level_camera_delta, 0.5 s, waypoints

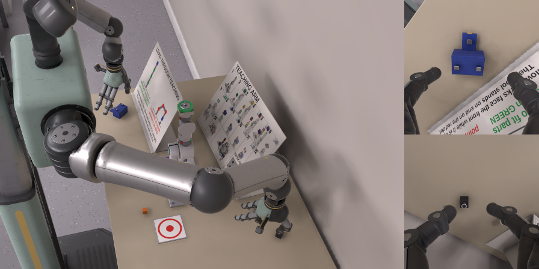R 245 1310 920, 6 99 14, -89 -1 46, 37, tips 0 -28 145, 23 100 132, 0 26 147, -23 99 132. L -290 1353 1546, 0 100 1, 55 -1 84, 83, tips 0 55 145, 23 -100 132, 0 -46 147, -23 -103 129. Base. Camera 1432, 2 71 71, 100 -3 0

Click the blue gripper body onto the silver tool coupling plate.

R553547554506473497499t500500500i500504496m500500500r500504496 L500500500500500500490t500496500i500497497m500503500r500501500 B500500500
